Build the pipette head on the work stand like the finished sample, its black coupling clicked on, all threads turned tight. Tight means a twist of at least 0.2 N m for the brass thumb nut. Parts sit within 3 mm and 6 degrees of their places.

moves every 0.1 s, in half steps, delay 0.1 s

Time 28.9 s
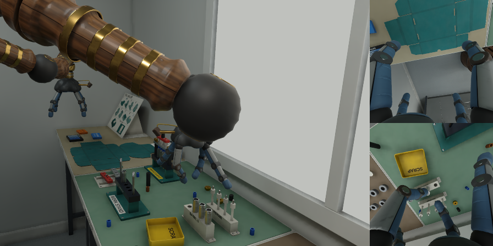C512 R511590465499600500567500574032t500474679i637500665m500526679r356500659e507515360 L348567631500600500588500452195t500610679i610500679m500390679r390500679e363507528

R516556487e490520502
R502532495i505500496
R497508499i505500496
R497498499i504500496
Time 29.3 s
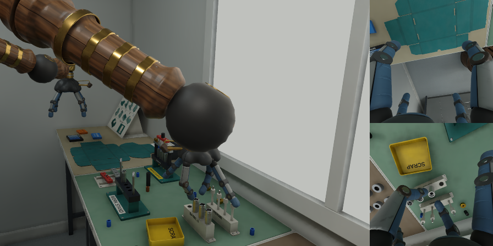C512 R514598463500600500567500574032t500474679i642500661m500526679r356500659e505518359 L348567631500600500588500452195t500610679i610500679m500390679r390500679e363508528

hold
Ri504500496
Ri503500497
hold
hold
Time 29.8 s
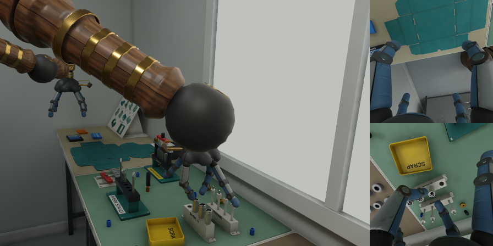C512 R514598463500600500567500574032t500474679i641500662m500526679r356500659e505518359 L348567631500600500588500452195t500610679i610500679m500390679r390500679e363507528

R496496500i503500497
R494496500
Ri503500497
Ri503500497
Ri506500494
hold
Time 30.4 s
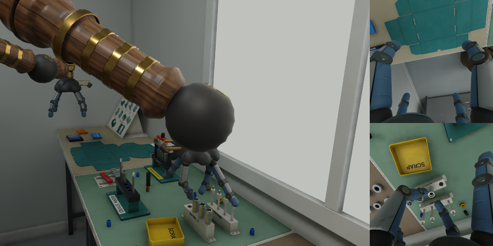C512 R513598464500600500567500574032t500474679i639500664m500526679r356500659e505518359 L348567631500600500588500452195t500610679i610500679m500390679r390500679e363507528

R497506499i507500494
R497518499
R497526499t500506500m500495500r498500498
R497528499
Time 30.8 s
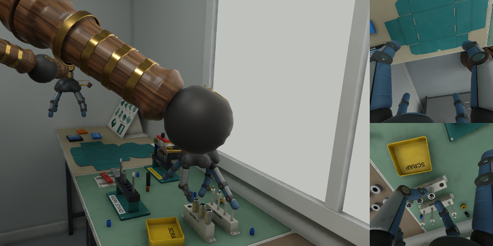C512 R513602464500600500567500574030t500475679i644500659m500525679r356500659e504519360 L348567631500600500588500452195t500610679i610500679m500390679r390500679e363507528

R497522499t500506500m500494500
Rt500506500m500494500
Rt500506500m500494500
Rt500506500m500494500
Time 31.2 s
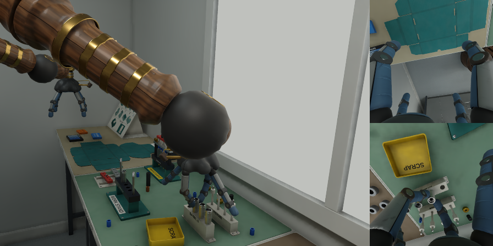C512 R513605464500600500567500574017t500482679i645500659m500519679r357500660e503521360 L348567631500600500588500452195t500610679i610500679m500390679r390500679e363507528

Rt500503498m500496498
Rt500507495i499500501m500489493r500500499
R496486500t500511492i495500504m500483489r504500503
R496460500t500513492i491500507m500481488r507500506
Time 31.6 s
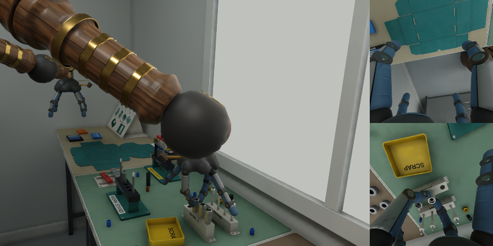C512 R513604463500600500567500574014t500484679i644500659m500517679r359500662e503521360 L348567631500600500588500452195t500610679i610500679m500390679r390500679e363507528

R496430502i491500507m500482490r507500505e520468507
R491406504i492500506r505500504e525458509
R474402511498500501500i492500506r504500503e524464521
R450414525i492500505r506500504e521478535
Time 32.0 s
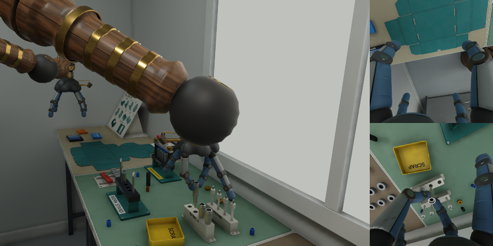C512 R512588464500600500567499574013t500484678i634500667m500517679r368500669e506515359 L348567631500600500588500452195t500610679i610500679m500390679r390500679e363507528

R428436540i492500505r503500502e518490551
R414456548e513502564
R406474551i494500503r501500501e508510572
R402488551e503516576
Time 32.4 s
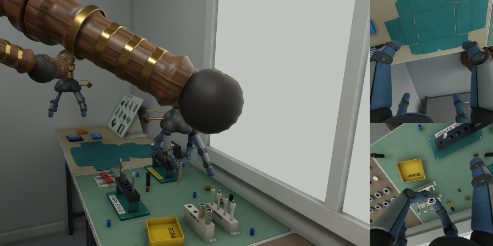C512 R493576475500600500567500574013t500484678i625500673m500517679r371500671e510513372 L348567631500600500588500452195t500610679i610500679m500390679r390500679e363507528

R402496551e498520581
R402500551i496500502r499500499e493522585
R402504551i495500502r499500499e490522586
R400508551e484524588
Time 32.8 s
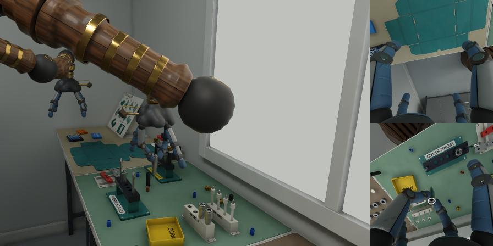C512 R475576484500600499567500574013t500484678i620500675m500517679r372500672e509516385 L348567631500600500588500452195t500610679i610500679m500390679r390500679e364507528

R404514552i496500501r503500502e480526588
R406522551e474526584
R423530538e473526567
R451534522e478522537
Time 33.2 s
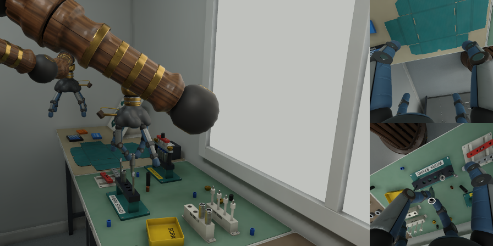C512 R454580496500600499567501574013t500484678i615500677m500517679r374500673e505521403 L348567631500600500588500452195t500610679i610500679m500390679r390500679e364508528

R478530509m501482489r499500499e486516514
R492512501
R497502499
Rt500512494m500482490r502500501
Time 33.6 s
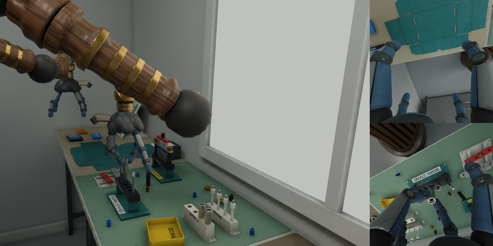C512 R450585498500600499567500574013t500484679i615500677m500517679r374500673e502525408 L348567631500600500588500452195t500610679i610500679m500390679r390500679e364508528

hold
Rr504500502
hold
hold
R498498496t500512493r503500501
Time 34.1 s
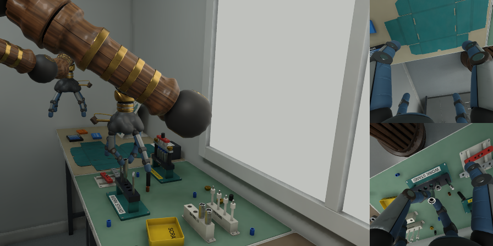C512 R450585498500600500567500574013t500484679i615500677m500517679r378500675e502525408 L348567631500600500588500452195t500610679i610500679m500390679r390500679e364507528

R500498496
Rr503500501
Rr504500502
hold
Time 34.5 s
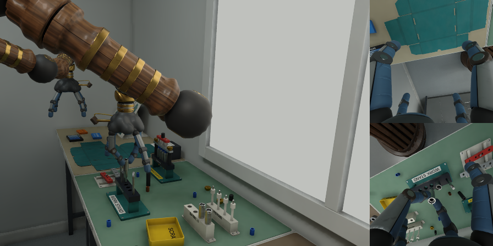C512 R450585498500600500567500574013t500485679i615500677m500517679r381500676e502525408 L348567631500600500588500452195t500610679i610500679m500390679r390500679e364507528

hold
R499514498
R498530496
R498540496
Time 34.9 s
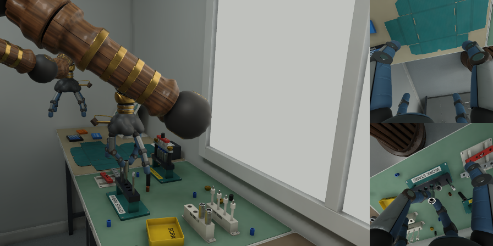C512 R450588498500600499567501574013t500485679i615500677m500517679r384500677e501525407 L348567631500600500588500452195t500610679i610500679m500390679r390500679e364507528

R499544498
R499544498502500499500
R499538498e493510499
R497520497e499502503
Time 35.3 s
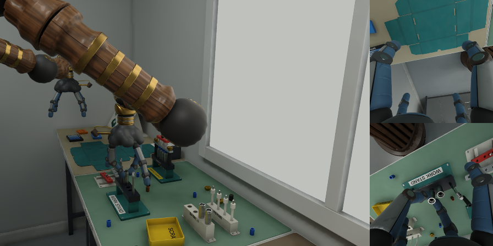C512 R450599498500600500567500574013t500485679i615500677m500517679r384500677e499530405 L348567631500600500588500452195t500610679i610500679m500390679r390500679e364507528

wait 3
R499500498t500506497m500491495
R499498498t500501500m500499500
Rt500499500m500501500
R499498498t500498500m500501500
Rt500498499m500502499
R499494498t500497499i502500499m500503499r498500499
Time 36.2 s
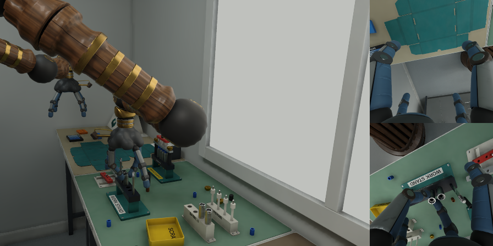C512 R450599497500600500567500574017t500483679i615500677m500519679r384500677e499530405 L348567631500600500588500452195t500610679i610500679m500390679r390500679e364508528

R499476498t500495500i513500493m500505500r486500493
R500452496t500497500i517500491m500503500r483500491
R513432488t500495500i522500487m500505500r483500490
R531424476t500496500m500503500r488500491e526466485
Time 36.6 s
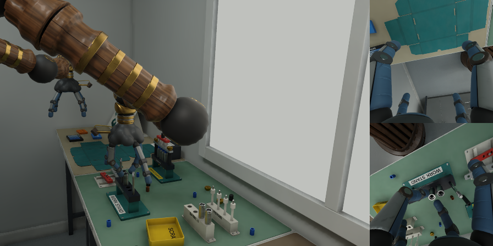C512 R450594497500600500567500574025t500478679i625500672m500523679r373500672e500528405 L348567631500600500588500452195t500610679i610500679m500390679r390500679e364508528

R554434463i511500492r491500493e531462464
R571452452i508500494r491500492e529466443
R580468446i506500495r492500493e523470430
R583480445r494500495e517474426
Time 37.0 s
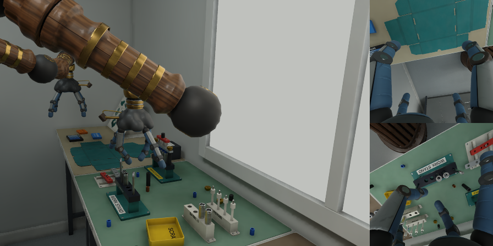C512 R464579489500600501567499574032t500474679i644500659m500525679r359500661e508519391 L348567631500600500588500452195t500610679i610500679m500390679r390500679e364508528

R585490444e513478426
R585498444i504500496e507480428
R583502445i503500497e504480431
R582504443e501478435
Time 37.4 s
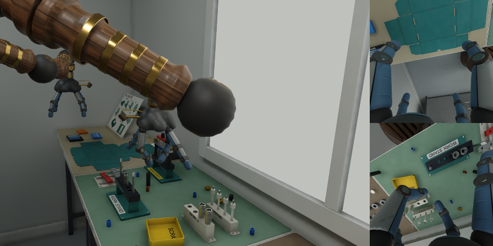C512 R483578477500600501567500574032t500474679i642500661m500525679r354500657e509515373 L348567631500600500588500452195t500610679i610500679m500390679r390500679e364507528

R582508443i503500497
R583514445i503500497
R580524446i503500497
R577534449e491494456
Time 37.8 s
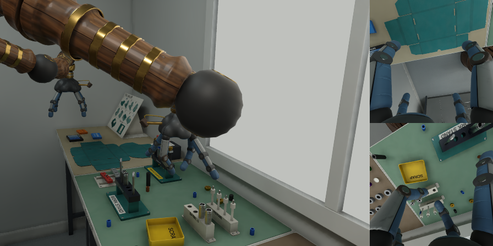C512 R500580466500600500567500574032t500474679i641500662m500525679r354500658e508512361 L348567631500600500588500452195t500610679i610500679m500390679r390500679e363507528

R568550455i503500497e489500468
R556560462i503500497e487510479
R533558476i503500497e488518492
R513548488e493518503
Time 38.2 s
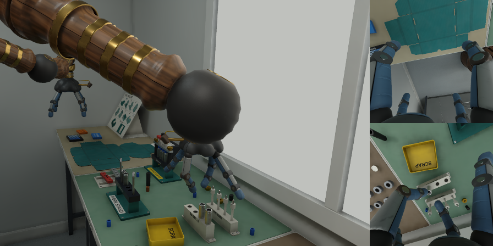C512 R516591456499600500567500574032t500474679i638500664m500525679r354500658e505513352 L348567631500600500588500452195t500610679i610500679m500390679r390500679e363507528

R500528496i505500496
hold
R497498499
Ri505500496
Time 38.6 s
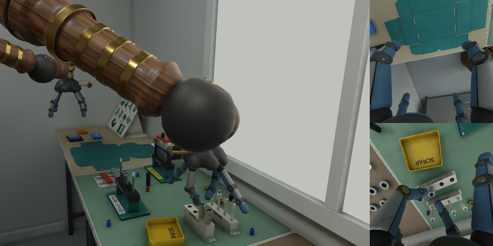C512 R518598455500600500567500574032t500474679i641500662m500525679r354500658e504515351 L348567631500600500588500452195t500610679i610500679m500390679r390500679e363507528

Ri505500496
hold
hold
Ri502500498
R496496502
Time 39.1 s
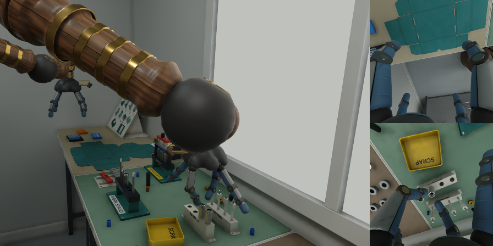C512 R518598455500600500567500574032t500474679i644500659m500525679r354500658e504515351 L348567631500600500588500452195t500610679i610500679m500390679r390500679e363508528

hold
R496498500
hold
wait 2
R497510499
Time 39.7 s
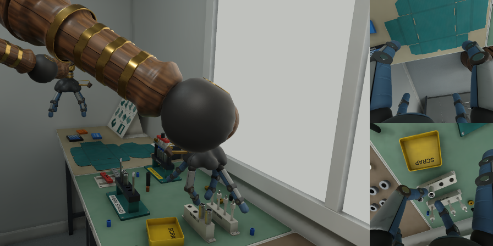C512 R518598455500600500567500574032t500474679i644500659m500525679r354500658e504515352 L348567631500600500588500452195t500610679i610500679m500390679r390500679e363508528

R497524499t500503500i502500498m500498500
R497530499t500505500m500495500
R496526500t500505500
R496514500t500505500m500495500
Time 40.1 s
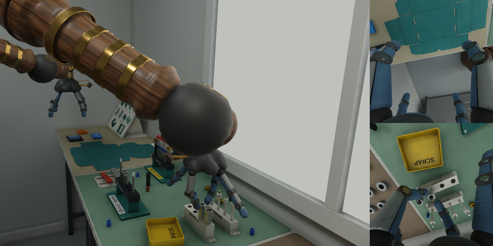C512 R518603455500600500567500574028t500477679i644500660m500524679r354500658e503518352 L348567631500600500588500452195t500610679i610500679m500390679r390500679e363508528

Rt500505500m500495500
R497498499t500505500m500495500
Rt500505500m500495500
Rt500502499m500497498
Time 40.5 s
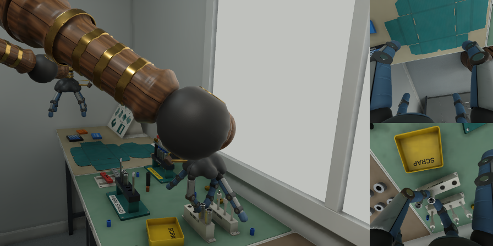C512 R517605455500600500567500574016t500483679i643500660m500518679r354500658e502519352 L348567631500600500588500452195t500610679i610500679m500390679r390500679e363508528

R497494499t500506496i500500499m500490494r503500503
R497472499t500510493i496500503m500484490r507500506
R497444499t500512493i493500506m500482490r507500506
R493416503i493500505r508500506e521464504
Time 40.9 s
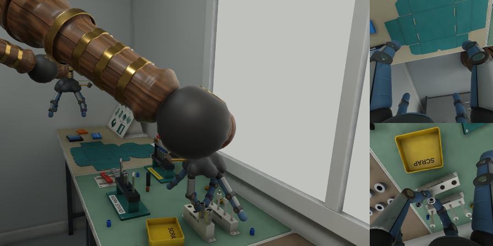C512 R517602455500600500567500574014t500484679i640500663m500517678r356500660e503518352 L348567631500600500588500452195t500610679i610500679m500390679r390500679e363508528

R481400508i495500504r508500506e526458511
R459404521i496500503r508500506e525466524
R435424537i494500504r508500505e521484541
R416448549i497500502r508500505e519498557
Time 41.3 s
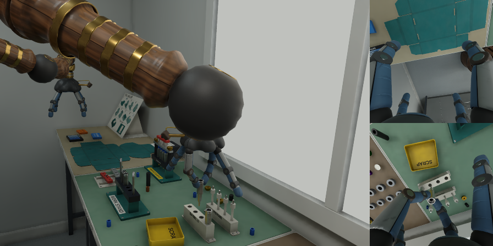C512 R513583457500600500567499574013t500484678i632500669m500517678r366500667e507510352 L348567631500600500588500452195t500610679i610500679m500390679r390500679e363507528

R405468554r507500505e515508569
R402482555i499500501r508500505e511516575
R402492555r505500503e506522579
R401498553r499500499e502524585
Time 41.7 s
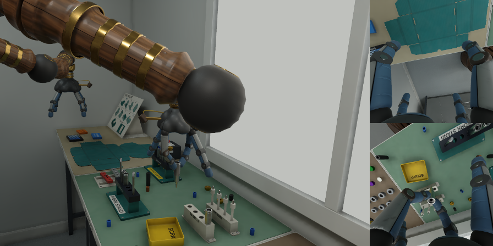C512 R494575469501600500567500574013t500484678i629500671m500517678r374500673e510511365 L348567631500600500588500452195t500610679i610500679m500390679r390500679e363507528

R401502553i501500499r499500499e497526588
R402508555e492526592
R402510555i501500499r503500501e486526594
R403518554i497500502r503500501e481530592
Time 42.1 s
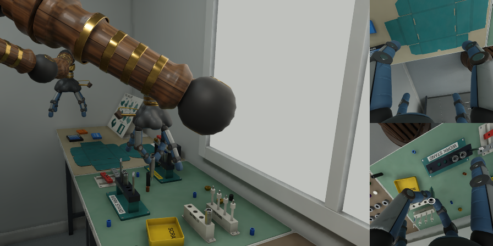C512 R473576481500600500567500574013t500484678i628500672m500517678r376500674e509517384 L348567631500600500588500452195t500610679i610500679m500390679r390500679e364507528

R410526550i495500503r504500502e476530585
R436534535i496500502r505500502e478526558
R464534519
R484520504i498500501r503500501
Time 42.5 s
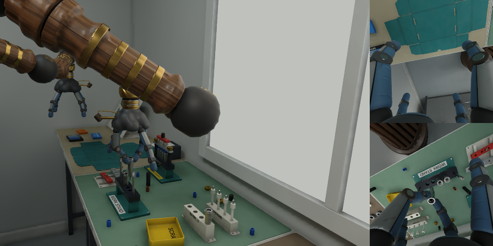C512 R455582491501600499567500574013t500484678i624500674m500517678r381500676e505523401 L348567631500600500588500452195t500610679i610500679m500390679r390500679e364508528

R495506498i497500502r502500501
hold
hold
Ri500500499
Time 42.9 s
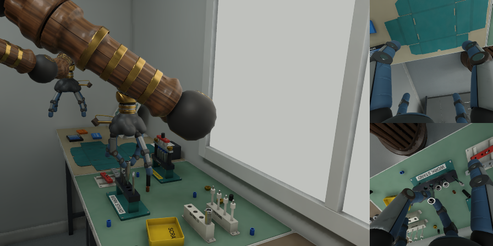C512 R453585492500600500567500574013t500484678i622500675m500517678r384500677e503524401 L348567631500600500588500452195t500610679i610500679m500390679r390500679e364508528

hold
hold
Ri496500502
hold
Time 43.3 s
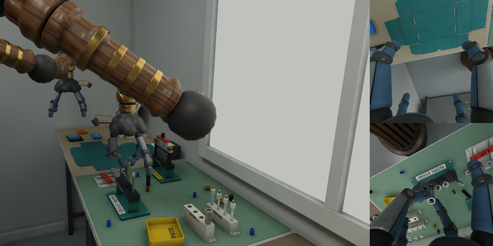C512 R453585492500600500567500574013t500484678i621500675m500517678r385500677e503524401 L348567631500600500588500452195t500610679i610500679m500390679r390500679e364508528

R499498498
hold
hold
hold
R498512496499500498500
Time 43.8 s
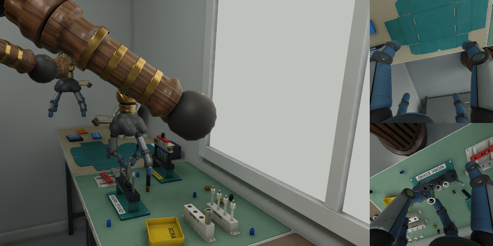C512 R453585492500600500567500574013t500484678i617500677m500517678r385500677e503524401 L348567631500600500588500452195t500610679i610500679m500390679r390500679e364508528

R498528496
R497540499499502498500
R497546499
R497544499
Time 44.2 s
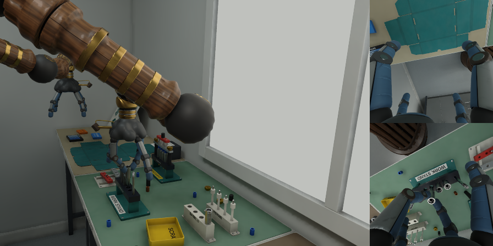C512 R453591492501600499568500574013t500484678i617500677m500517678r385500677e502527401 L348567631500600500588500452195t500610679i610500679m500390679r390500679e364508528

R499536498e496508500
R498522496
hold
hold
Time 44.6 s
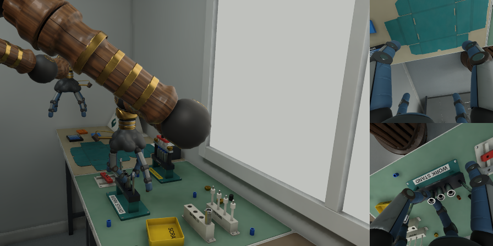C512 R453599492501600499568500574013t500484678i617500677m500517678r385500677e501529400 L348567631500600500588500452195t500610679i610500679m500390679r390500679e364508528

hold
R497498499t500506497m500491495
Rt500499500m500499500
Rm500501500
Rt500499500m500502500
Rt500498500m500502500
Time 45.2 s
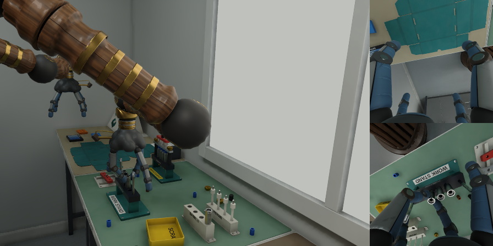C512 R453599492501600499568500574017t500482679i617500677m500518679r385500677e501529400 L348567631500600500588500452195t500610679i610500679m500390679r390500679e364508528

R499494498t500497500m500503500
R499476498t500497499m500503499
R501454497t500498500i505500497m500502500r494500497
R510432492t500495500i517500491m500505500r483500491
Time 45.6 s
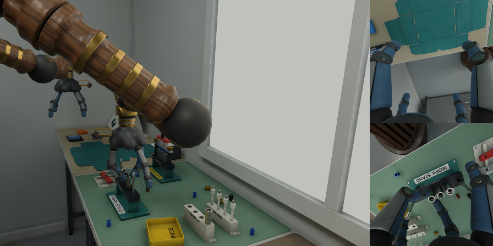C512 R453596492501600499568500574022t500479678i617500677m500521678r385500677e501528400 L348567631500600500588500452195t500610679i610500679m500390679r390500679e364508528

R522420480i519500489r477500486e524464490
R545432467i516500489r481500488e528460467
R564454455i510500493r485500489e525466445
R576476448i510500491r491500493e519474430
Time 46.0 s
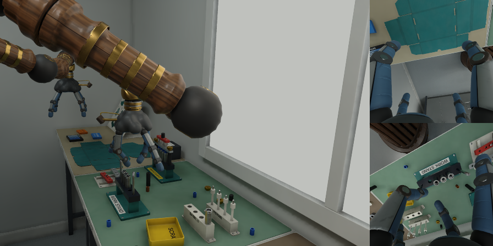C512 R463580485501600500568499574031t500475678i637500665m500525679r360500663e507520392 L348567631500600500588500452195t500610679i610500679m500390679r390500679e364507528

R581492443i508500493r494500495e514478423
R581506443i506500495e507482422
R581514443500500500500e501484424
R579520444e498484427
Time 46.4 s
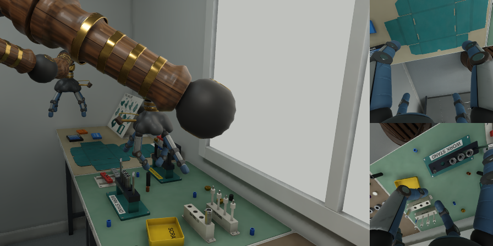C512 R479580475501600500568499574031t500475678i646500658m500525679r354500658e509517378 L348567631500600500588500452195t500610679i610500679m500390679r390500679e364507528

R579524444
R579526444t500499500
R577526445500500500500
R577526445
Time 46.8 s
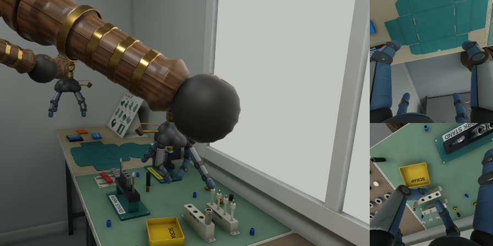C512 R497586463500600500567500574031t500474678i646500657m500525679r354500658e507514360 L348567631500600500588500452195t500610679i610500679m500390679r390500679e363507528

R577528445e492486458
R576530448e494486464
R572532449e492492471
R554530458
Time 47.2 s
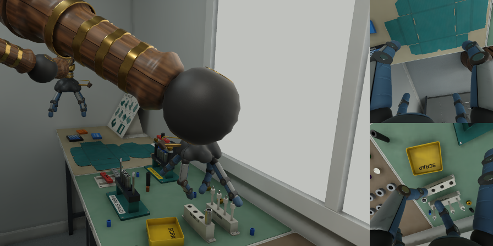C512 R515593451500600500567500574032t500474678i646500657m500525679r354500658e505512349 L348567631500600500588500452195t500610679i610500679m500390679r390500679e363507528

R536524472
R516514487
hold
R497498499
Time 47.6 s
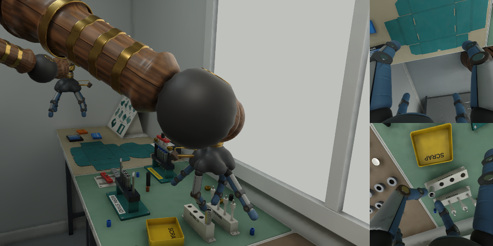C512 R522598446500600500567500574032t500474678i646500658m500525679r354500658e503512344 L348567631500600500588500452195t500610679i610500679m500390679r390500679e363507528

hold
hold
R497510499
R497524499t500502500m500498500
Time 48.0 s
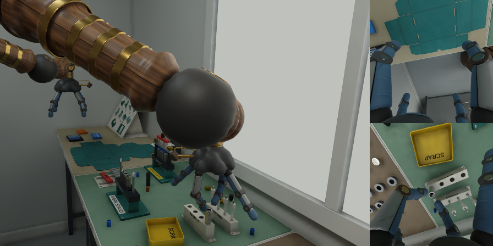C512 R522598446500600500567500574032t500474678i646500657m500525679r354500658e503512344 L348567631500600500588500452195t500610679i610500679m500390679r390500679e363507528

R496528502t500504500m500496500
R496526502500500500500m500496500
R496514500t500504500m500495500
Rt500504500m500495500
